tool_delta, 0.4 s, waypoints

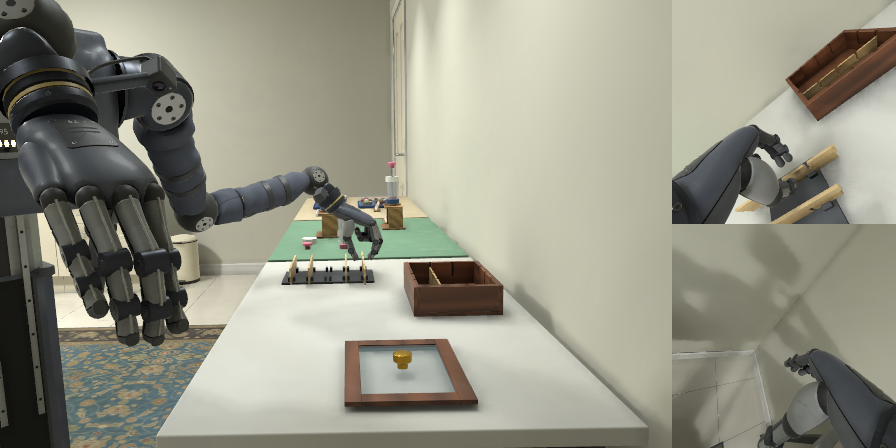R -152 111 389, 0 100 0, 71 0 -70, 96, tips 15 -12 123, 21 106 124, 4 106 125, -13 107 122, -28 104 102. L 59 289 1383, 7 100 0, -100 7 2, 22, tips 15 -28 125, 24 -65 125, 7 -65 125, -10 -40 66, -22 -39 60. Base. Camera 354, 0 15 99, 100 3 0

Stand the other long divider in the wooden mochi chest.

R500500500 L500500506500500500500t500500500i500500500m500500500r500499499l500500500 B500500500
